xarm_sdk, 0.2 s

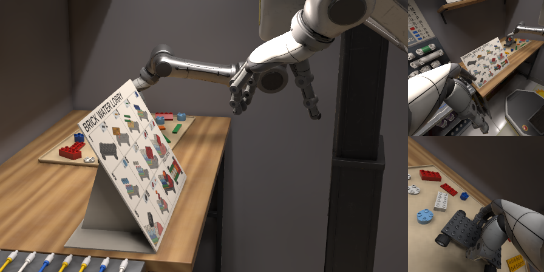R 613 -278 56, 1 0 -100, 99 15 1, 59, tips 11 6 134, 25 81 135, 6 81 135, -11 81 131. L 30 501 344, -7 -33 -94, -98 19 0, 104, tips 9 10 133, 25 -112 135, 6 -113 135, -11 -113 131. Base. Camera -87 1430 578, 24 -92 -30, -97 -26 2
right.set_servo_cartesian([612.8, -277.5, 55.7, 179.7, 0.1, 98.7])
right.set_gripper_position(483)
right.move_thumb(11.3, 6.1, 133.8)
right.move_index(25.1, 80.9, 135.3)
right.move_middle(6.3, 81.4, 134.6)
right.move_ring(-11.1, 80.8, 131.0)
left.set_servo_cartesian([30.3, 500.6, 344.5, 179.8, -19.9, -101.1])
left.set_gripper_position(850)
left.move_thumb(8.8, 9.9, 133.1)
left.move_index(24.9, -112.5, 134.8)
left.move_middle(6.5, -112.6, 135.3)
left.move_ring(-11.4, -113.2, 131.3)
base.move(0.0, 0.0, 0.0)

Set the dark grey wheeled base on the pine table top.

right.set_servo_cartesian([580.4, -288.9, 76.8, 179.8, 0.1, 98.7])
right.set_gripper_position(360)
right.move_thumb(11.3, 25.1, 132.8)
right.move_index(24.0, 68.6, 133.2)
right.move_middle(6.3, 77.3, 133.7)
right.move_ring(-11.1, 77.9, 130.5)
left.set_servo_cartesian([30.1, 500.7, 344.4, 179.8, -19.9, -101.1])
base.move(0.2, 0.1, 0.0)
